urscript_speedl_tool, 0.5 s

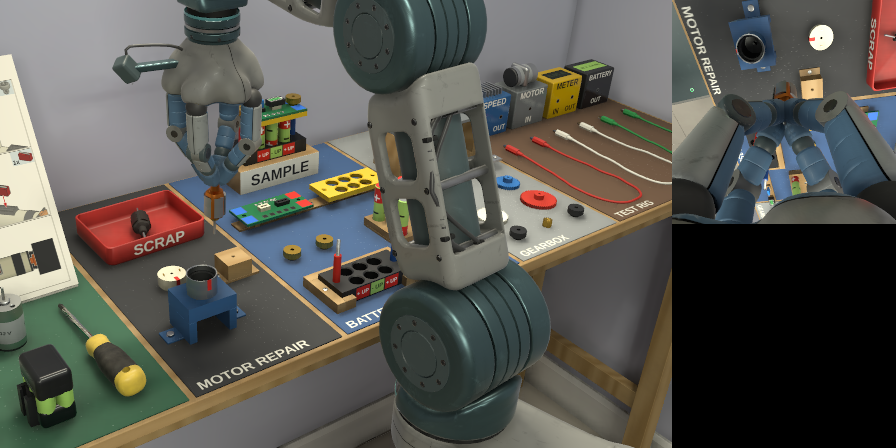R -119 452 912, -1 100 0, 28 0 96, 0, tips 0 -7 158, 8 0 157, 0 9 158, -8 0 158. Base. Camera 639, 2 49 87, 100 -5 0

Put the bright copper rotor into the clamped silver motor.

speedl(in_tool([-0.007, -0.095, 0.077, 0.00, 0.00, 0.00]), a=5)
rq_move(255)
set_thumb([0.000, 0.000, 0.000])
set_index([0.000, 0.000, 0.000])
set_middle([0.000, 0.000, 0.000])
set_ring([0.001, 0.000, -0.002])
set_base([0.000, 0.000, 0.000])
